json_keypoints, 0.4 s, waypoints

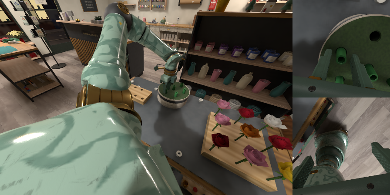R 354 -210 302, 0 0 -100, 0 -100 0, 110. L 402 510 114, 0 1 -100, 88 47 0, 36. Base. Head 70 43. Camera 102 78 511, 25 69 -68, 94 -34 0
{"right": {"points": [354.4, -210.3, 422.0, 354.3, -145.2, 302.0, 353.9, -275.2, 301.9]}, "left": {"points": [402.5, 508.9, 233.8, 426.7, 523.3, 113.9, 377.5, 496.8, 113.8]}, "base": [0.0, 0.0, 0.000], "head": [1.219, 0.742]}

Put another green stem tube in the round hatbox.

{"right": {"points": [354.1, -210.7, 421.9, 354.1, -145.6, 302.0, 353.8, -275.6, 301.9]}, "left": {"points": [367.8, 533.1, 272.3, 392.5, 547.2, 152.4, 343.4, 520.5, 152.2]}, "base": [0.0, 0.1, -0.001], "head": [1.217, 0.742]}
